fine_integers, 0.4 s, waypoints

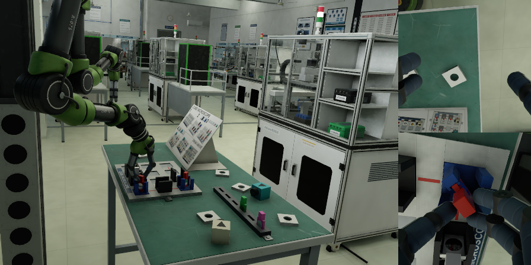R 274 -82 66, -5 -2 -100, -97 -25 5, 12, tips 0 -16 145, 12 16 147, -12 9 145. L 266 550 258, 0 0 -100, 17 99 0, 84, tips 0 52 146, 12 -50 147, -12 -50 147. Base. Camera 16 -1213 530, 38 89 -24, 93 -37 7
27351,-8151,6636,24484,-19001,-377,1154,0,-1618,14535,1152,1629,14683,-1151,863,14457,26638,55014,25808,2715,31296,34,8442,0,5170,14551,1151,-4986,14681,-1151,-4978,14700,0,0,0

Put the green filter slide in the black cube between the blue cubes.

29899,-10028,15390,23520,-20265,-436,3394,0,-2595,14535,1152,2587,14678,-1152,2464,14654,26621,55023,25813,2715,31297,35,8412,0,5175,14546,1151,-4994,14672,-1151,-5013,14699,-19,-8,0
